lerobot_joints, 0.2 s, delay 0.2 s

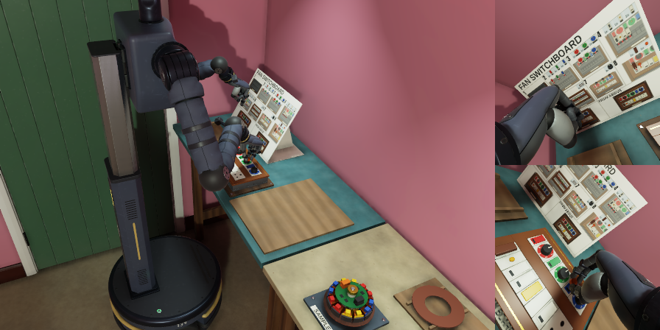R joints 6 35 -51 119 4 -63 37, 375 -86 893, 0 0 -100, 91 41 0, 7, tips 15 35 124, 24 58 126, 5 56 125, -10 43 56, -22 42 51. L joints 7 28 -25 123 7 -86 40, 465 198 988, 0 0 -100, -99 -11 0, 0, tips 21 -44 80, 18 -46 124, 6 -44 75, -10 -40 66, -22 -39 60. Torso joints 860. Base. Camera -242 -1384 1853, 35 74 -57, 91 -41 3
{"right_j1.pos": 5.9, "right_j2.pos": 34.6, "right_j3.pos": -51.5, "right_j4.pos": 119.5, "right_j5.pos": 4.3, "right_j6.pos": -63.4, "right_j7.pos": 37.5, "right_grip.pos": 7, "right_thumb_x.pos": 15.3, "right_thumb_y.pos": 34.6, "right_thumb_z.pos": 124.0, "right_index_x.pos": 23.9, "right_index_y.pos": 57.9, "right_index_z.pos": 126.2, "right_middle_x.pos": 5.5, "right_middle_y.pos": 55.6, "right_middle_z.pos": 125.3, "right_ring_x.pos": -10.1, "right_ring_y.pos": 43.3, "right_ring_z.pos": 55.6, "right_little_x.pos": -22.1, "right_little_y.pos": 42.0, "right_little_z.pos": 50.6, "left_j1.pos": 7.3, "left_j2.pos": 28.0, "left_j3.pos": -24.5, "left_j4.pos": 123.1, "left_j5.pos": 6.6, "left_j6.pos": -86.4, "left_j7.pos": 40.0, "left_grip.pos": 0, "left_thumb_x.pos": 21.1, "left_thumb_y.pos": -44.0, "left_thumb_z.pos": 80.5, "left_index_x.pos": 17.9, "left_index_y.pos": -46.3, "left_index_z.pos": 124.0, "left_middle_x.pos": 5.9, "left_middle_y.pos": -43.6, "left_middle_z.pos": 74.7, "left_ring_x.pos": -9.9, "left_ring_y.pos": -40.0, "left_ring_z.pos": 66.1, "left_little_x.pos": -22.4, "left_little_y.pos": -38.9, "left_little_z.pos": 59.8, "t1.pos": 860.4, "forward.pos": 0.0, "left.pos": 0.0, "turn_left.pos": 0.0}

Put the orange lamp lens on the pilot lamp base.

{"right_j1.pos": -4.8, "right_j2.pos": 10.0, "right_j3.pos": -56.7, "right_j4.pos": 114.1, "right_j5.pos": -29.9, "right_j6.pos": -83.5, "right_j7.pos": 57.7, "right_grip.pos": 0, "right_thumb_x.pos": 16.8, "right_thumb_y.pos": 46.5, "right_thumb_z.pos": 120.3, "right_index_x.pos": 22.2, "right_index_y.pos": 50.1, "right_index_z.pos": 123.4, "right_middle_x.pos": 5.4, "right_middle_y.pos": 50.8, "right_middle_z.pos": 123.3, "right_ring_x.pos": -10.4, "right_ring_y.pos": 42.7, "right_ring_z.pos": 55.9, "right_little_x.pos": -21.5, "right_little_y.pos": 41.6, "right_little_z.pos": 50.9, "left_j1.pos": 7.3, "left_j2.pos": 28.0, "left_j3.pos": -24.5, "left_j4.pos": 123.1, "left_j5.pos": 6.5, "left_j6.pos": -86.3, "left_j7.pos": 40.0, "left_grip.pos": 0, "left_thumb_x.pos": 21.9, "left_thumb_y.pos": -45.2, "left_thumb_z.pos": 80.8, "left_index_x.pos": 17.3, "left_index_y.pos": -48.4, "left_index_z.pos": 124.8, "left_middle_x.pos": 5.9, "left_middle_y.pos": -43.3, "left_middle_z.pos": 74.6, "left_ring_x.pos": -10.1, "left_ring_y.pos": -40.0, "left_ring_z.pos": 65.7, "left_little_x.pos": -22.4, "left_little_y.pos": -39.0, "left_little_z.pos": 59.6, "t1.pos": 860.3, "forward.pos": -0.1, "left.pos": 0.0, "turn_left.pos": 0.0}
